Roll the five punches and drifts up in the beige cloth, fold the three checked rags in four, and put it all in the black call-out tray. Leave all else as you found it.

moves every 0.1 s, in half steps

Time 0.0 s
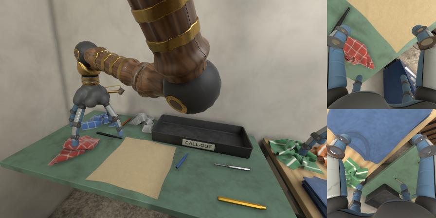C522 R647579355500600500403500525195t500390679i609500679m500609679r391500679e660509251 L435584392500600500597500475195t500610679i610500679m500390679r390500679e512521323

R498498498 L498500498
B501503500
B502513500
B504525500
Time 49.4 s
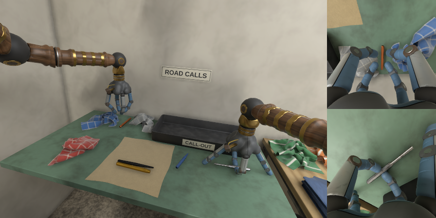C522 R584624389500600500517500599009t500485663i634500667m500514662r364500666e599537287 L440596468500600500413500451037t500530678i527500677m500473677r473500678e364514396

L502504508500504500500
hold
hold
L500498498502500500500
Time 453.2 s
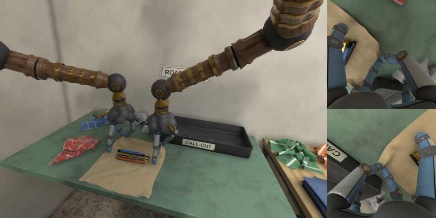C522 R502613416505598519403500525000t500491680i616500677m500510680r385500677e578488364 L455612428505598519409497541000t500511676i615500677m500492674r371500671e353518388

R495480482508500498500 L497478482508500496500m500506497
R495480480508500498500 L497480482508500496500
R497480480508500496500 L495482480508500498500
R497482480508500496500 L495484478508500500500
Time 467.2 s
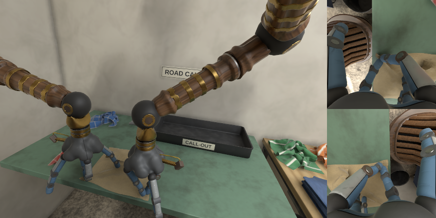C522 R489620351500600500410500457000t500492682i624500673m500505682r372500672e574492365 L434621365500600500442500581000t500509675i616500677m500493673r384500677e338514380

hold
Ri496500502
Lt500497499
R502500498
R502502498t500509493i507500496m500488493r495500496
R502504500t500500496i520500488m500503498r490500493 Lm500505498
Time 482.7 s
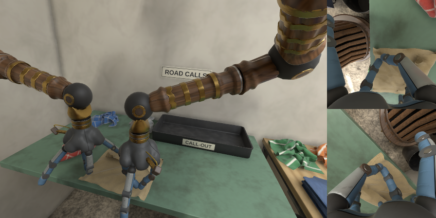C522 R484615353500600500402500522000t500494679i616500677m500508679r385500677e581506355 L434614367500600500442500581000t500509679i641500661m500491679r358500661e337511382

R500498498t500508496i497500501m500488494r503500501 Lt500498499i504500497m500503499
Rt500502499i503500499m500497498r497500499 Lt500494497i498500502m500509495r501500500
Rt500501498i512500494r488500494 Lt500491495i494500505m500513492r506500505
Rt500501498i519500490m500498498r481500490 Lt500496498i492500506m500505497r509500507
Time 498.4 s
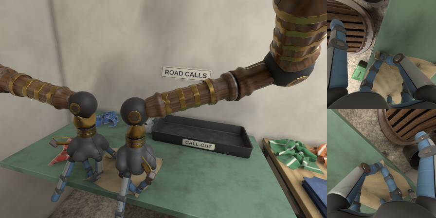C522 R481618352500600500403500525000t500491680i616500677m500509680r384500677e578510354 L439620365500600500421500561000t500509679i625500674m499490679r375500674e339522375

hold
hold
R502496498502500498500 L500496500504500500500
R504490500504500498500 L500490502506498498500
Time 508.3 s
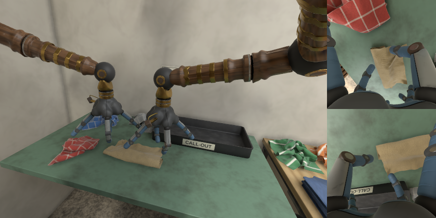C522 R500603395500600499471501596065t500458679i645500659m500542679r354500657e589503349 L441603410500600501475499597065t500542679i646500657m500458679r354500657e345495395

R475518481500530500500e482530499 L510518472500524500500
R481514485500524500500e486524497 L509514476500518500500
R485510487500516500500 L507508482500514500500
L505504490
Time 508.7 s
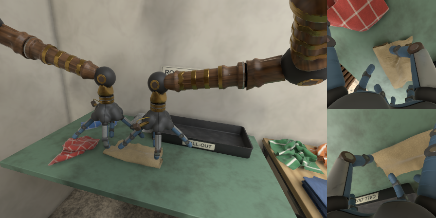C522 R496606392500600499489501599065t500458679i645500659m500543679r354500657e586508348 L443606406500600500490500600065t500542679i646500657m500458679r354500657e347496396

R498500496502502500500
hold
hold
R500504498t500498500m500502500 L502504498t500502500m500498500
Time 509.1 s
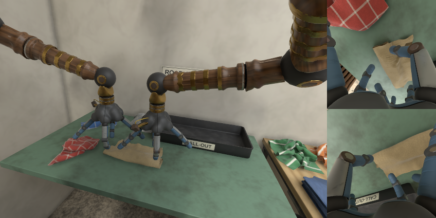C522 R495606392500600500491500600065t500458679i645500659m500543679r354500657e586509348 L443607405500600500491500600065t500542679i646500657m500458679r354500657e347496396

R500512498 L502512498
R500522496 L502520498t500502500
R500528496 L504526500
R500530498 L504530500
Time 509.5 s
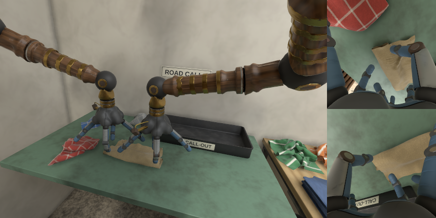C522 R495611391500600500490500600069t500456679i645500659m500544679r354500657e585511347 L444611406500600500490500600069t500545679i646500657m500456679r354500657e349499396

R498530498 L502530500
R498530496 L502528500500500500500
R500528496e492510500 L504526498
R500522496e494506502 L504522498
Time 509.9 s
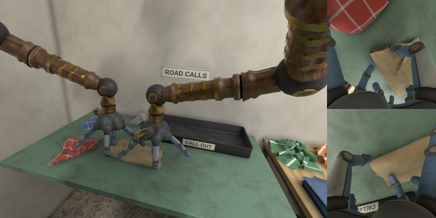C522 R495618391500600500490500600069t500456679i645500659m500544679r354500657e583515347 L444618406500600500491500600069t500545679i646500657m500456679r354500657e351503395

R500514496 L502514500
R500506498 L500506498
hold
hold
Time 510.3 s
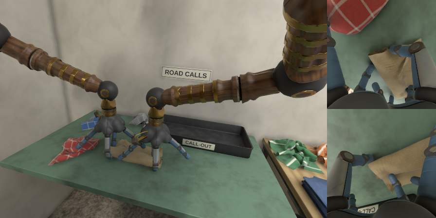C522 R495620391500600500490500600069t500456679i645500659m500544679r354500657e583515347 L444620406500600500490500600069t500545679i646500657m500456679r354500657e351504395

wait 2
Rm499501500
R500500498 L500500498
R500502498 L500502498
hold
R502502496
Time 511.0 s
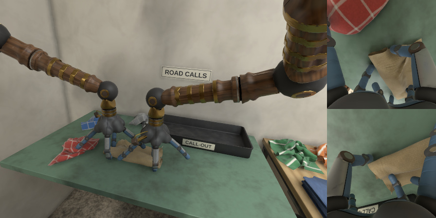C522 R495620391500600500490500600069t500456679i645500659m500545679r354500657e583516347 L444620406500600500490500600069t500545679i646500657m500456679r354500657e351504395

Lm500499500
hold
R500502498t500499500
hold
Rt500505500m500495500 Lt500495500m500506500
Rt500511500m500489500 Lt500489500m500511500
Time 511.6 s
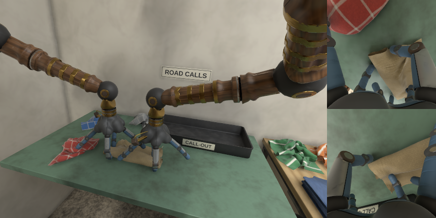C522 R495620391500600500490500600069t500456679i645500659m500544679r354500657e583516347 L444620406500600500490500600068t500544679i646500657m500456679r354500657e351504395

Rt500512500m500488500 Lt500489500m500512500
Rt500512500m500488500 Lt500488500m500512500
Rt500511500m500488500 L502502498t500492500m500509500
R502500498t500502499i501500499m500497499r500500501 Lt500497499i498500502m500505498r502500502
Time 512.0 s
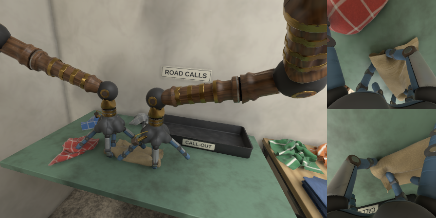C522 R495620391500600500490500600042t500471679i645500659m500532679r354500657e583516347 L445620406500600500490500600040t500529679i646500657m500469679r354500657e351504395

Rt500505498i499500501m500491497r504500504 Lt500494498i494500505m500510496r507500506
Rt500508496i494500505m500487494r507500506 L500500498t500492497i493500506m500512495
R500500498i491500507r510500508 Li492500506r508500506
R500500496i491500507r510500507 L500500498i492500506r508500506
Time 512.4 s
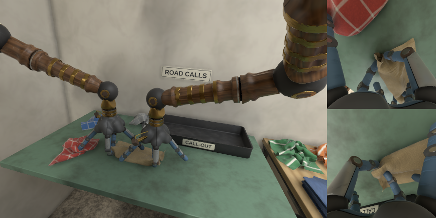C522 R495621391500600500490500600020t500480675i638500665m500519674r365500667e583516346 L445621406500600500490500600020t500521676i639500664m500481675r362500664e352504395

R500502496i492500506m500497499r506500505 L500502498t500498499i492500506m500504498r508500506
R500502498t500501500i492500505m500498500r502500502 Li492500505m500503499r508500505
R500502498i492500505 L500502498t500499500i492500505r508500505
R500502498t500501500i493500505r501500500 Lt500499500i492500505r508500505
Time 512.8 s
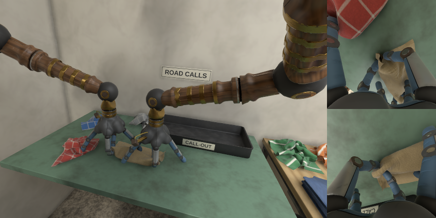C522 R495621391500600500490500600017t500481675i629500670m500517674r370500671e583516346 L445621406500600500490500600017t500520675i630500669m500484674r370500670e352505395

R500502498t500502500i492500505m500498500 L500502498t500499500i492500505r508500505
R500502498i495500503 Lt500499500i492500505m500502500r509500505
Ri500500499 Li492500504r507500504
Rt500501500i501500499m500498499r495500497 Lr505500502
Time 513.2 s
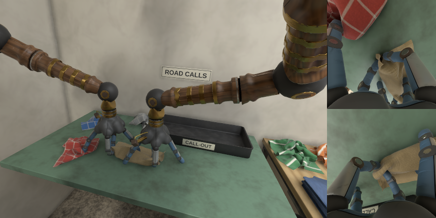C522 R495621391500600500490500600014t500483675i624500674m500516674r377500675e582516346 L444621406500600500490500600014t500518675i623500674m500485674r380500675e352505395

Ri498500501m500499500 Lt500499500i495500503m500502499r504500502
Rt500499501i495500502m500501501 Lt500499501i494500503m500501500
Ri496500502m500502502r496500497 Lt500500501m500499500r503500501
Rt500497502i499500500m500503502r496500497 Lt500502501i497500501m500498501r502500501
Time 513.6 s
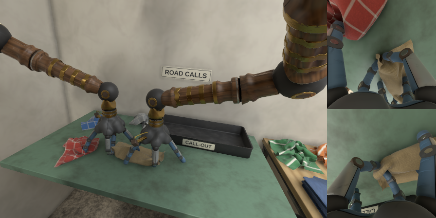C522 R495621391500600500490500600014t500483675i620500675m500517675r372500672e582516346 L444621406500600500490500600014t500518675i620500675m500484674r382501676e352505395

Ri504500498m500504502r495500496 Lt500503502i499500500m500497502r498500499
Rt500496502i508500495m500505502r491500494 Lt500503502i504500498m500497502r493499496
R502504498t500496503i511500494m500505503r489500492 Lt500504502i508500496m500496502r490499494
Ri511500493r489500492 Lt500504503i510500494m500497502r488500493
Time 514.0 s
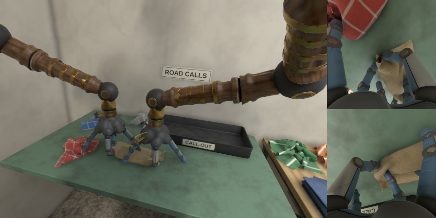C522 R495621391500600500490500600017t500483676i629500670m500519676r367500668e582516346 L444621406500600500490500600017t500518676i626500672m500481676r375500672e352505395

Rt500495503i510500494m500504503r491500493 Li510500493m500497502r489500493
Ri508500495r493500494 Lt500504503i509500494m500497502r490500494
Ri506500495r494500495 Li508500495r492500495
Ri504500497r495500495 Li507500496r493500496
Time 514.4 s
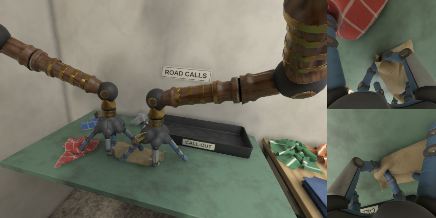C522 R495621391500600500490500600017t500482676i638500664m500519676r362500665e582516346 L444621406500600500490500600018t500518676i637500665m500481677r363500665e352505395

Ri504500497r494500495 Li505500497r496500497
Rm500505502 Li503500497r497500497
Ri502500498r494500495 Li504500497r498500498
Ri502500498 Lm500497502r497500498
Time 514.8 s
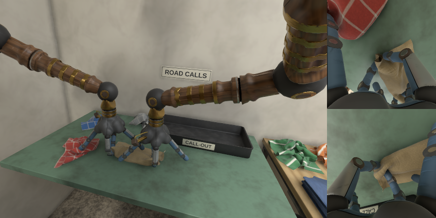C522 R495621391500600500490500600017t500482676i641500662m500519676r359500662e582516346 L444621406500600500490500600018t500518676i639500664m500481677r359500662e352505395

hold
Lr499500499
Rt500499501m500500501r499500499 Lt500501501m500501500r499500499
R502502498t500501500i500500499m500495499r503500502 Lt500498499i499500501m500506497r503500502
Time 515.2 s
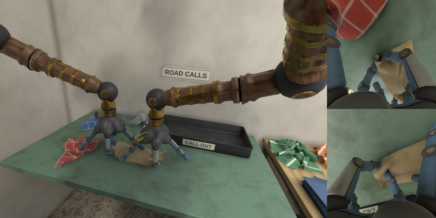C522 R495621391500600500490500600017t500482676i640500663m500519676r357500661e582516346 L444621406500600500490500600017t500518676i641500662m500481677r360500663e352505395

Rt500503499i496500503m500493497r507500506 L500502498t500497498i494500504m500508496r505500504
Ri494500505r509500507 Lt500497499i492500506r507500505
Rt500503499i495500504m500495498r506500505 Li492500506r505500504
Ri497500502r505500504 Li492500505r503500502
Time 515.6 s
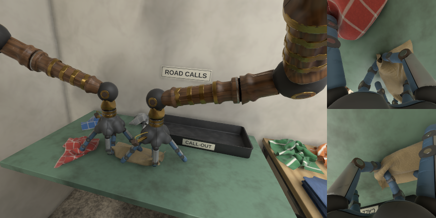C522 R495621391500600500490500600009t500485675i633500669m500514674r367500668e583516346 L445621406500600500490500600009t500515675i634500668m500487674r370500670e352505395

Ri497500502r504500503 Lt500499500i492500505r501500500
R500500498t500502500 Li493500504
Rm500497499r502500501 Li492500504r499500499
Ri501500499 Lt500499500i492500504
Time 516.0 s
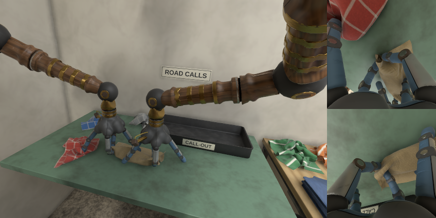C522 R495621391500600500490500600008t500486676i628500672m500513674r371500671e582516346 L444621406500600500490500600008t500515675i625500673m500488674r376500674e352505395

Rt500503499m500496498 Lt500498499i493500504m500503499
Rt500509495i504500497m500487493r501500500 Lt500492495i496500502m500512493r493500495
Rt500517489m500477484r502500501 Lt500485490m500522485
Ri505500497m500477484r504500502 Lt500486491i496500502m500521486r494500496
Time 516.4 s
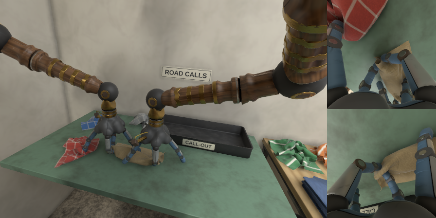C522 R495621391500600500490500600002t500488674i626500673m500510673r373500672e582516346 L444621406500600500490500600001t500512673i622500674m500491672r375500674e352505395

Rt500516490r506500503 Li495500502r495500497
Ri503500498 Li494500503
Rr506500503 Lt500487492
Rr506500503
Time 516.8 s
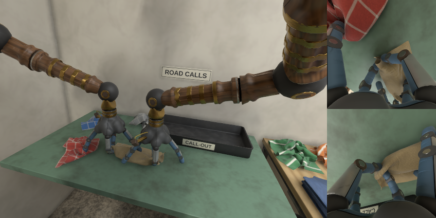C522 R495621391500600500490500600002t500489675i629500671m500510673r379500675e582516346 L444621406499600500491500600000t500512674i620500675m500492672r371500671e352504395

Lt500486492i495500502
Ri499500501r504500502 Lm500520486
R500498498 L502498498t500486491
R498496498 L502496498m500521485
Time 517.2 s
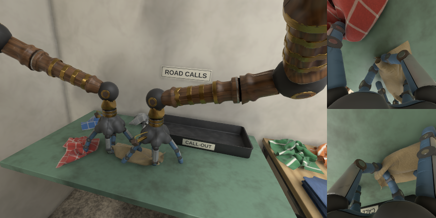C522 R495621391500600500490500600001t500489675i629500671m500510673r383500677e583516346 L444621406499600500490500600000t500511674i619500675m500491673r371500671e352504395

R498492498i500500499 L504492498t500486491
R496488498r501500500 L504488496
R496486500500500502500 L504486496
R496486500 L504486496
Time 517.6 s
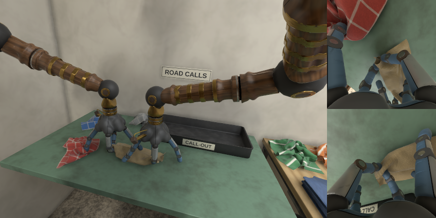C522 R494619391499600500490500600001t500489675i623500675m500510673r385500677e583516347 L445619406500600500490500600000t500511674i616500676m500491673r371500671e352504395

R498486500 L506484496
R498484498 L504484498
R498484498 L504484498
R498486500i506500496 L502484498
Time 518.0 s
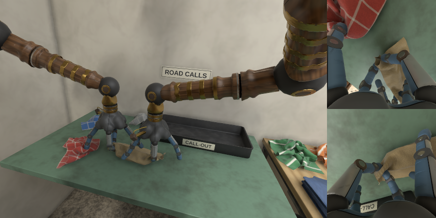C522 R493616391499600500490500600001t500489675i623500675m500510673r385500677e583515347 L446616406500600500490500600000t500511674i616500677m500491673r371500671e352502396

R498484500 L502484498
R498484500 L502484498
R498484498 L502484496
R500484498 L502482496
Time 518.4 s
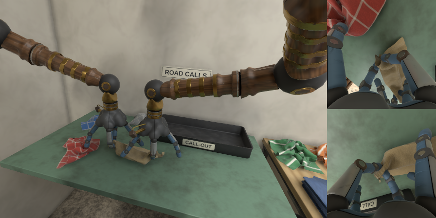C522 R493613392499600500490500600001t500489675i624500674m500510673r385500677e583514348 L447613406500600500490500600000t500511674i616500677m500491673r371500671e351501396

R500484498 L502484498
R500488498 L500488498
R500492498 L500492498
L500494498
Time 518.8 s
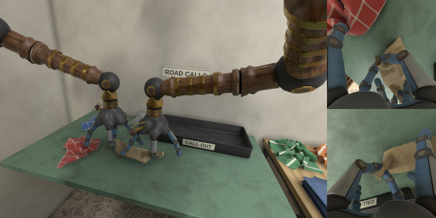C522 R493611392499600500490500600001t500489675i624500674m500510673r385500677e583513348 L447611406500600500490500600000t500511674i616500677m500491673r371500671e351500397

hold
hold
hold
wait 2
R504488498e504488506 L502488498
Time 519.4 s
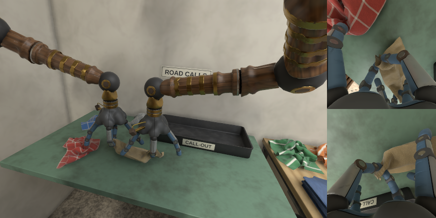C522 R493611392499600500490500600001t500489675i624500674m500510673r385500677e583513348 L447611406500600500490500600000t500511674i616500677m500491673r371500671e351500397

R508478498502500500500 L506476498502500498500
R516466497504500500500 L514466497
R526460497504500500500 L524462495504500500500
R534462500504502500500 L532462496504502500500
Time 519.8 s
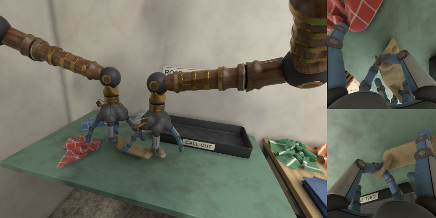C522 R495606392499600502490498600001t500489675i624500674m500510673r385500677e588509347 L449606406501600501490499600000t500511674i616500677m500491673r371500671e352498398

R540466502504502500500 L538466496504502500500
R542470502 L540472498
R544474502502500500500e531472484 L542474498504502500500
R544476500504502500500 L542476498504502498500
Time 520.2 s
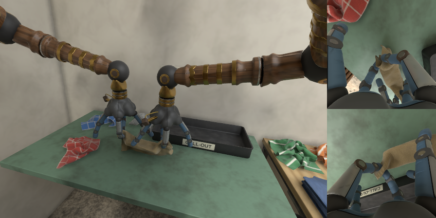C522 R505599393499600504491496600001t500489675i624500674m500510673r385500677e595504343 L459599406501600504492496600000t500511674i616500677m500491673r371500671e359496402

R546478501506502498500 L542478498506502498500
R546482501 L544482498506500498500
R548484503504500500500 L546484499504500498500
R548486503506502500500 L548486501504502498500
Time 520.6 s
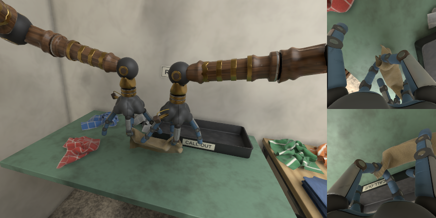C522 R514596394500600507492493599001t500489675i624500674m500510673r385500677e602500336 L467596406502600507492493599000t500511674i616500677m500491673r371500671e367497405

R548488501e528482472 L548486503506502498500
R548488501504500500500e526480473 L546488501
R548488503504500500500e526482471 L546488503504500498500
R546488501504502500500e524484471 L546488503504500498500
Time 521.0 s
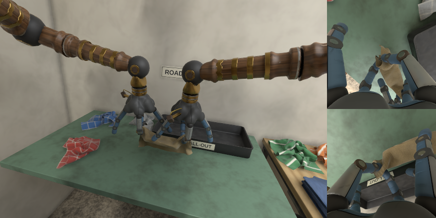C522 R526594395499599511493489599001t500489675i624500674m500510673r385500677e609497329 L479594407503599511493490599000t500511674i616500677m500491673r371500671e377497408

R546488503504502500500 L546488503504500498500
R548488503 L546488503504502498500
R548490503504500500500 L546490505504502498500
R546490505 L544490504504500498500
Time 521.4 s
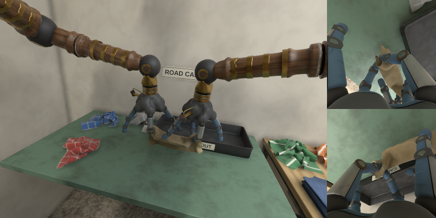C522 R535592396499599513494487599001t500489675i624500674m500510673r385500677e614493321 L489592408503599513494487599000t500511674i616500677m500491673r371500671e387497409

R546490505504502500500 L544490504504500498500e548496507
R546490507e515482479 L546490505504500498500m500521485e548494507
R546490507504500498500e515482479 L546490507504502498500
R546490507504500498500e513488477 L544490508504502498500t500485490
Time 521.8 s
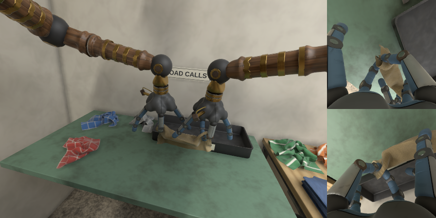C522 R546591398499599516494484599001t500489675i624500674m500510673r385500677e618490315 L500591410504599515494485599000t500511674i616500677m500492673r371500671e397497410

R546492507504502500500e513486477 L544490508504500498500
R544492508504502500500e511490479 L544492508506500498500
R545492511504502500500e509492480 L543494510
R543492514506500500500 L543494514506502496500
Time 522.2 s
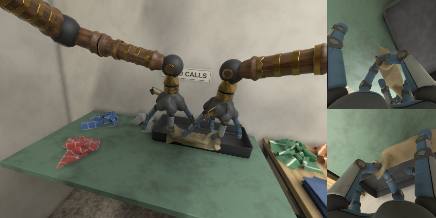C522 R558590400499598519495481598001t500489675i624500674m500510673r385500677e621488310 L511590413504598518494482598000t500511675i616500677m500492673r371500671e407496410

R543494516506500498500 L541494516506502496500
R541496520506502498500 L539496518506502498500
R539496522506502500500 L539496522506502498500
R539496522506502500500 L537496526506500496500
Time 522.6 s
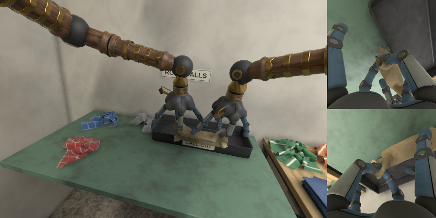C522 R568590405499597523496477597001t500489675i624500674m500510673r385500677e622487306 L521590417505597522496478597000t500511675i616500677m500492673r371500671e416496410

R539494524506502500500 L537494526506500496500
R537494526506500498500e500494506 L535494526506502496500
R534494528506500498500 L534496528506502498500
R534494530506502500500 L534496530506500498500
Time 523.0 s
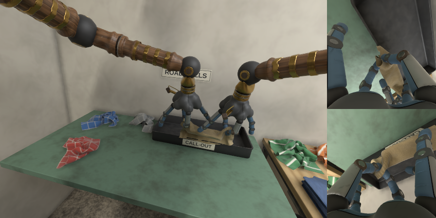C522 R576590412499596527496473596001t500489675i624500674m500510673r385500677e622486305 L530590424507596526496475597000t500511675i616500677m500492673r371500671e424496408

R534496530506502500500 L532494530506500496500
R534496528506502498500 L532494530506502496500e536492494
R532494530506502498500 L532496532506502498500
R532494532506500500500e495502512 L530494534506502496500
